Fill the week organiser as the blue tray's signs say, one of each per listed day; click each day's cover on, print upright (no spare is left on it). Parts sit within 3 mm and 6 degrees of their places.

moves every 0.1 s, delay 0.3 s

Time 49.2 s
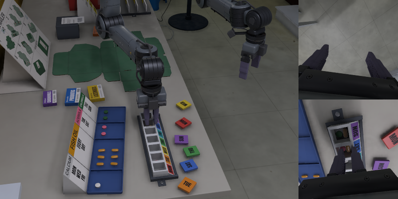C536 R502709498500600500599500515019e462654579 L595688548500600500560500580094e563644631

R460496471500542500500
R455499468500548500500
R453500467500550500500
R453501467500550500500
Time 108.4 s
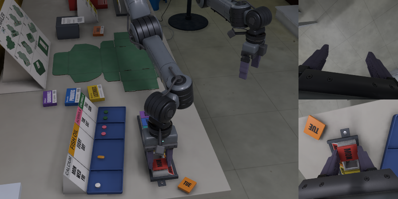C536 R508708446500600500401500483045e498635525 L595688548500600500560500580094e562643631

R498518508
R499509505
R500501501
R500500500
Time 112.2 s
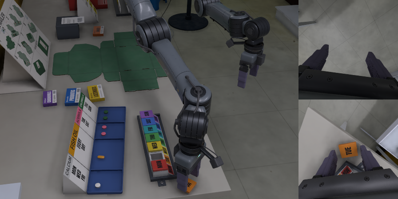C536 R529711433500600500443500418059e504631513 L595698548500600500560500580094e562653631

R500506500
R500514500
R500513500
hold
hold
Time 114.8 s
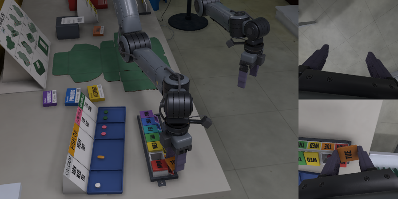C536 R518703445500600500558499418045e485652530 L595698548500600500560500580094e562653631

R483502518501452501500
R486505515501460501500
R491509509500472500500
R496509505500485500500
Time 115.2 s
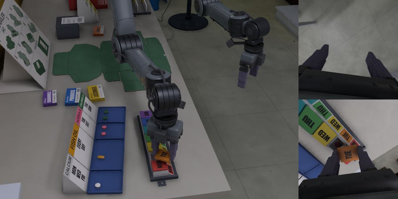C536 R510703453500600500598500480045e481658540 L595698549500600500560500580094e562653631

R499504502500495500500
hold
hold
R499501499500500500500
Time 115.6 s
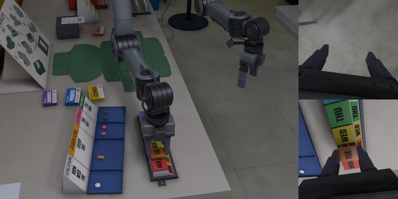C536 R507706457500600500599500516045e480659543 L595698549500600500560500580094e562653631

R499502499
R499506499
R499510500
R499515504
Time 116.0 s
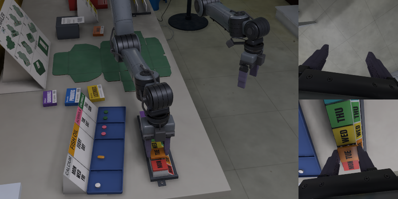C536 R507707457500600500599500517045e480659543 L595698549500600500560500580094e562653631

R498519506
R498518507
R498516506
R499508503
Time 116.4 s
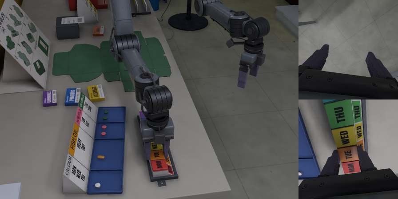C536 R506709457500600500599500517045e479659544 L595698548500600500560500580094e562653631

R500501500
R500500499
R500499499
hold
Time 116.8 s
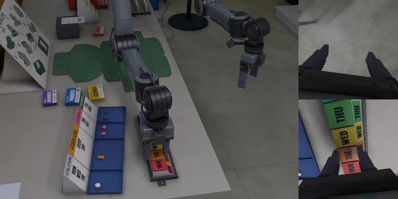C536 R506709457500600499599500517045e479660544 L595698548500600500560500580094e562654631

hold
R500499499501500500521
hold
hold
hold
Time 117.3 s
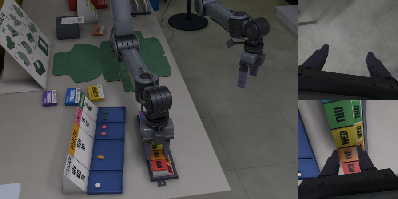C536 R506709457500600500599500517045e480659543 L595698549500600500560500580094e562653631

hold
hold
R500500501
R500494501
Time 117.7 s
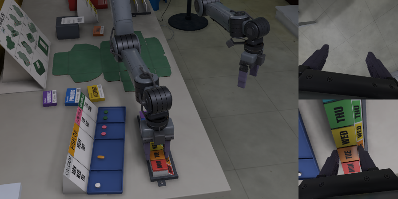C536 R507709457500600500599500517063e480659543 L595698549500600500560500580094e562653631

R500487501
R503481503
R509477509
R520477522e509504513 L500500500
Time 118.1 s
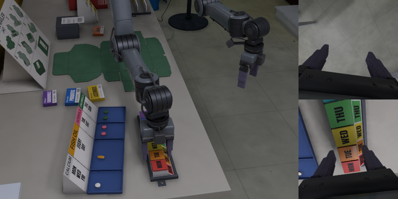C536 R506707457500600500599500517066e480659543 L595698549500600500560500580094e562653631

R531479534
R538484542
R540488544
R538492543500500500500
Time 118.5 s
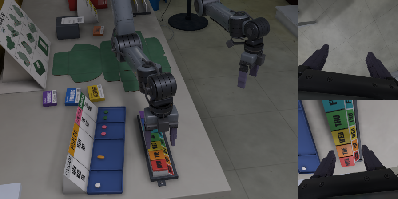C536 R513697464500600500599500517066e483661549 L595698548500600500560500580094e562654631

R535495538
R527498529
R518499519
R509499509
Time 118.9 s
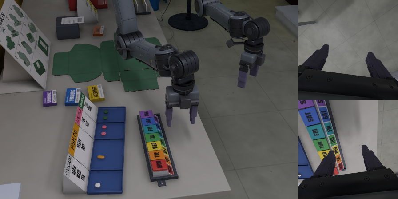C536 R530692483500600500599500517066e483663557 L595698548500600500560500580094e563654631

R502500503
R500500500
hold
hold
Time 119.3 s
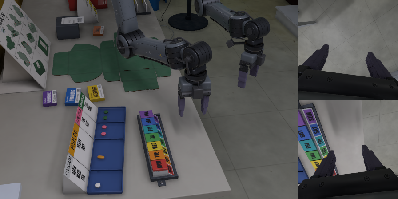C536 R536691490500600500599500517066e484663559 L595698549500600500560500580094e562654631

hold
hold
hold
hold
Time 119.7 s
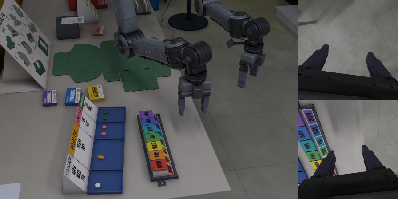C536 R536691490500600500599500517066e484663559 L595698548500600500560500580094e562654631

hold
hold
hold
hold
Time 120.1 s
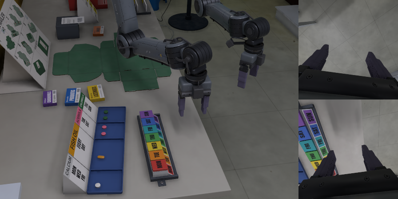C536 R536691490500600500599500517066e484663559 L595698548500600500560500580094e562654631

done
